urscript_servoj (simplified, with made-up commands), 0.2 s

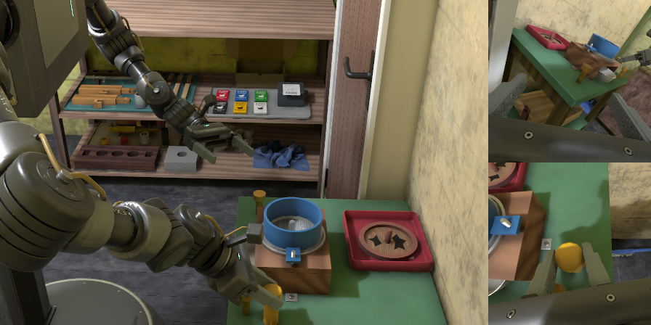R joints 71 58 -118 111 0 -40 -85, 542 -324 66, 68 16 -71, 23 -97 0, 34. L joints 2 43 -52 103 8 12 -138, 444 145 61, 67 -74 -9, -71 -67 22, 110. Torso joints 705. Camera 525 -1077 793, -3 85 -52, 100 4 0
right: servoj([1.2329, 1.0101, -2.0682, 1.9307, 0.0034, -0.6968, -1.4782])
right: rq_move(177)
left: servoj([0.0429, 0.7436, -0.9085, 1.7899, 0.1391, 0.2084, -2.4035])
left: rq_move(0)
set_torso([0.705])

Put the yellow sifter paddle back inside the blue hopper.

right: servoj([1.2950, 1.0274, -2.0871, 1.9757, -0.0466, -0.7104, -1.4373])
right: rq_move(190)
left: servoj([0.0424, 0.7425, -0.9089, 1.7860, 0.1396, 0.2119, -2.4042])
set_torso([0.706])
